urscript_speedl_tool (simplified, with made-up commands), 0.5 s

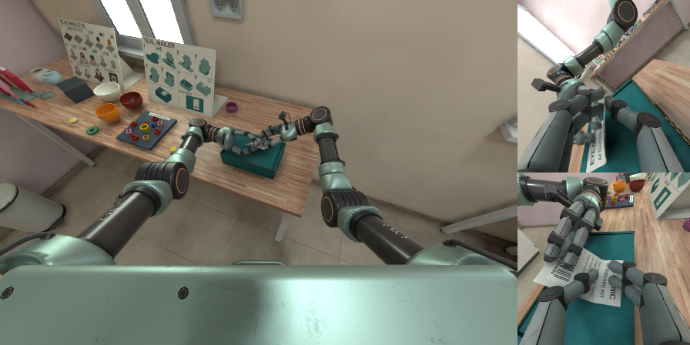R 15 526 493, -87 48 5, 13 12 98, 13, tips 0 -16 145, 12 15 146, -12 14 146. L -17 504 441, 95 6 -31, -24 76 -61, 0, tips 0 7 145, 12 -6 146, -12 -6 146. Base. Head 0 57. Camera 623, 0 84 54, 100 0 0

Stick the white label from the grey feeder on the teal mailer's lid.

right: speedl(in_tool([-0.020, 0.003, 0.011, 0.00, 0.00, 0.00]), a=5)
right: rq_move(225)
right: set_thumb([0.000, 0.000, 0.000])
right: set_index([0.000, 0.000, 0.000])
right: set_middle([0.000, 0.002, 0.001])
left: speedl(in_tool([0.001, 0.000, 0.000, 0.00, 0.00, 0.00]), a=5)
left: rq_move(254)
left: set_thumb([0.000, 0.000, 0.000])
left: set_index([0.000, 0.000, 0.000])
left: set_middle([0.000, 0.000, 0.000])
set_base([0.000, 0.000, 0.000])
set_head([0.00, 0.00])
